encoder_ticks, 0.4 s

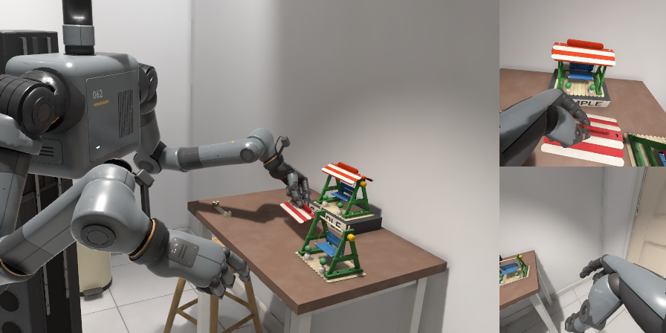R joints -7 23 23 132 61 -85 25, 469 -299 192, 5 64 -77, 100 -8 1, 50, tips 17 1 124, 28 92 125, 6 44 75, -13 40 67. L joints -11 30 1 120 20 -68 87, 527 356 83, 40 -53 -74, -52 -80 29, 0, tips 16 -38 124, 24 -54 125, 6 -44 64, -13 -42 57. Torso joints 656. Base. Camera 666 -935 579, -22 93 -29, 97 24 5
1965,2305,2305,3547,2743,1084,2336,50,17,1,124,28,92,125,6,44,75,-13,40,67,1924,2387,2061,3410,2278,1279,3036,0,16,-38,124,24,-54,125,6,-44,64,-13,-42,57,656,0,0,2048

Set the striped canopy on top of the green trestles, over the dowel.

1965,2306,2305,3547,2743,1084,2336,50,17,1,123,28,92,126,6,44,75,-13,40,67,2043,2384,2019,3484,2265,1081,3162,0,19,-48,121,23,-44,121,6,-45,65,-13,-41,57,656,0,0,2048
